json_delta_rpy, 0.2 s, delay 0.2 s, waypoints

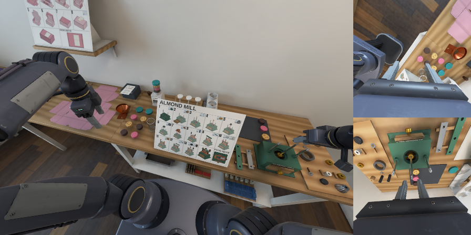R 417 -440 208, 43 0 -90, 1 100 0, 26. L 272 408 281, 0 -1 -100, 87 50 -1, 70. Base. Camera 46 19 657, 63 16 -76, 24 -97 0

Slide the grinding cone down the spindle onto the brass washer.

{"right": {"position": {"x": -11.1, "y": -37.1, "z": 31.4}, "rotation": {"roll": 0.1, "pitch": 0.2, "yaw": -0.1}, "grip": 0.46}, "left": {"position": {"x": 0.6, "y": -0.1, "z": 0.0}, "rotation": {"roll": 0.1, "pitch": -0.5, "yaw": 0.0}}, "base": {"forward": 0.1, "left": 0.4, "turn_left": 0.0}}
